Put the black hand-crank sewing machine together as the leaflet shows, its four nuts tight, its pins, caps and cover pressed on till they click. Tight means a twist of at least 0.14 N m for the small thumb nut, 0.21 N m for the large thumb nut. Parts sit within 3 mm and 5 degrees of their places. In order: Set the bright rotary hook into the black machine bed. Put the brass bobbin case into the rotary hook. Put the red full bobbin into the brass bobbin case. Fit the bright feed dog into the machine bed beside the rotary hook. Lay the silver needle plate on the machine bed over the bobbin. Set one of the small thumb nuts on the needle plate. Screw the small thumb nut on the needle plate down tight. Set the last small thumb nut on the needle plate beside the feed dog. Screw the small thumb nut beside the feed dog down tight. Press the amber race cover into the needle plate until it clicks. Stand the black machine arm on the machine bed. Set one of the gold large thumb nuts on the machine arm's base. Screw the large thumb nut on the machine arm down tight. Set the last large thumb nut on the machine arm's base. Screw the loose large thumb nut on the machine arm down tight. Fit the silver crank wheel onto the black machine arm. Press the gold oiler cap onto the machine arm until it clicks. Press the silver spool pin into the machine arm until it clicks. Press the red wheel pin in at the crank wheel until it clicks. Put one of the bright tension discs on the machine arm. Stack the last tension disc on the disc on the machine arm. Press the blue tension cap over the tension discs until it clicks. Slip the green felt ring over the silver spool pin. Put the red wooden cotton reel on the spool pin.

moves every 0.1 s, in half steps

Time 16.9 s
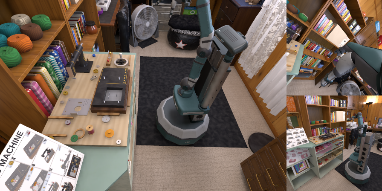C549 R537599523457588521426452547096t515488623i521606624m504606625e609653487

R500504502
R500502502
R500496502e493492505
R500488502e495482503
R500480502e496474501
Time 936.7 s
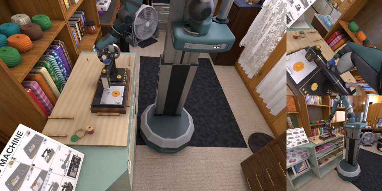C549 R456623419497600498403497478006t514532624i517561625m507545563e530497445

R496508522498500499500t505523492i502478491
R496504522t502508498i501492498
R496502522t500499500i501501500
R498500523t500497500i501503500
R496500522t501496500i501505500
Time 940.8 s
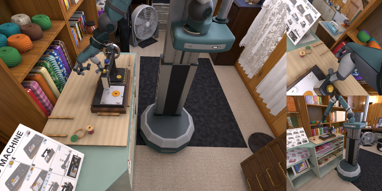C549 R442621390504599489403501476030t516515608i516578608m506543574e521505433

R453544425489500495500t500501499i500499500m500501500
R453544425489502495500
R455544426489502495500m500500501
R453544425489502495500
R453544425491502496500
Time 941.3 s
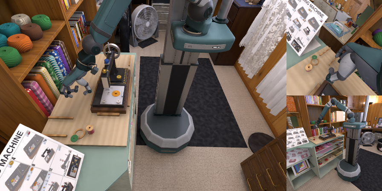C549 R430634364509598481403505478028t516517607i516577608m506544575e510522420

R453544425491502496500
R455552431492504494500
R460560435492504494500
R465576451491504496500
R474588466
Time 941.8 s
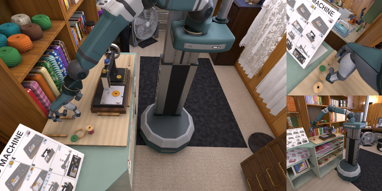C549 R421648343514596475402509481028t516517607i516577608m506544575e502547410

R484596488
R489594504496500500500
R494582513
R496568514
R496548514
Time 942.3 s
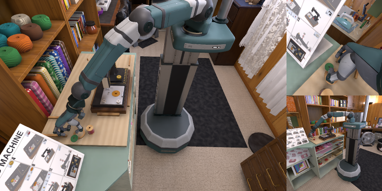C549 R419671340514596474402509481028t516517607i516577608m506544575e500568407

R496534514
R496516514
hold
hold
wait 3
R496498514
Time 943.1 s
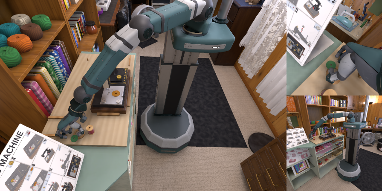C549 R419675340513595473402508481028t516517607i516577608m506544575e500573407

R492498512
R490496511
R492498512
hold
hold
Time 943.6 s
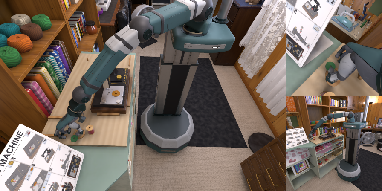C549 R418675339513596473402508481028t516517607i516577608m506544575e500574407

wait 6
R501502512497498501500
R507506510
R507510510
R504512511497498501500
R501514512
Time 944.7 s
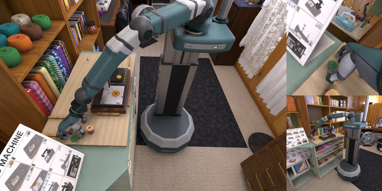C549 R419677339512595473402507481028t516517607i516577608m506544575e500574406

R499514513
hold
hold
R499498513
hold
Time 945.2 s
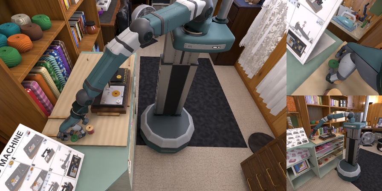C549 R420679339512595473402507480028t516517607i516577608m506544575e500576406

hold
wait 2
R497502512
R497504512
R499504513
R499502513
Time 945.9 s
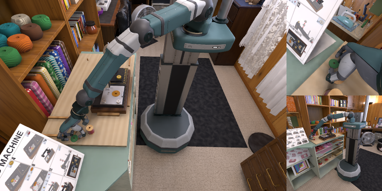C549 R420680339512595473402507480028t516517607i516577608m506544575e500577406

R499504513
Rt501500500
hold
hold
Rt501505500i501495500
hold
